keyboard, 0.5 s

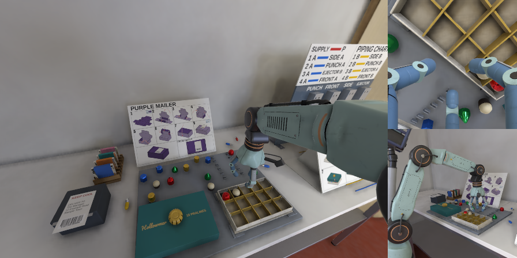R 198 435 368, 0 100 -1, -86 -1 -50, 48, tips 0 -32 147, 28 16 147, -28 16 146. Base. Camera 1367, 0 51 86, 100 0 0

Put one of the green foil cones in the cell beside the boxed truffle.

> d60 f4 w62 e11
